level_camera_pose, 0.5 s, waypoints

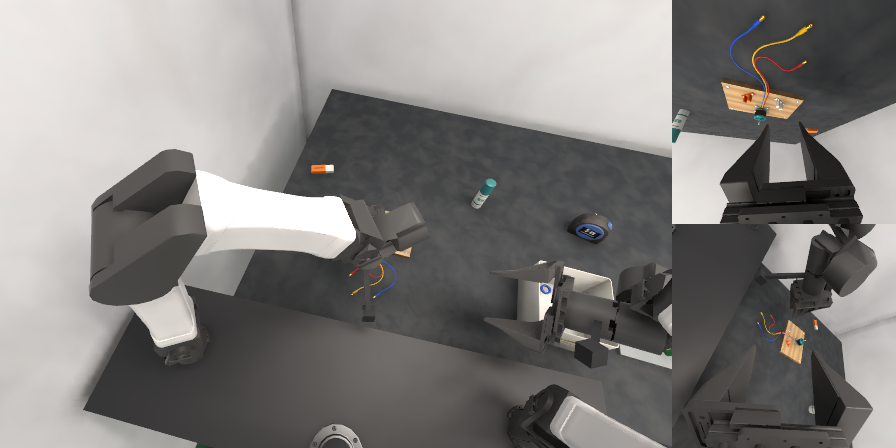R 252 501 152, -75 49 44, 8 -60 80, 75. L 58 609 290, 4 77 64, -99 11 -8, 39. Camera 709, 0 87 50, 100 0 0
R563625288425549544508440580075 L515652323504577564401511492039

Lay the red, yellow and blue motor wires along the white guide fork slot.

L521657324497572570401491505039
